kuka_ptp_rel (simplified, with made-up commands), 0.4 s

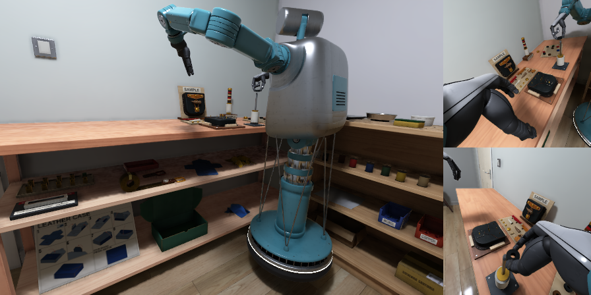R joints 65 47 -35 132 83 -83 55, 392 -97 1054, -28 42 -87, 88 47 -6, 14, tips 15 26 124, 16 65 126, 7 44 63. L joints 73 101 -47 97 133 -84 -26, 356 450 1102, -19 -28 -94, -82 58 0, 81, tips 15 1 124, 21 -95 126, 5 -95 125. Torso joints 265. Base. Camera -459 1005 996, 70 -67 -24, -68 -73 5

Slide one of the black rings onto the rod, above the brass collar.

R: PTP_REL {A1 1.19, A2 -1.63, A3 -1.37, A4 0.75, A5 -1.24, A6 -1.04, A7 2.27}
R: GRIP(0.0)
L: GRIP(80.7)
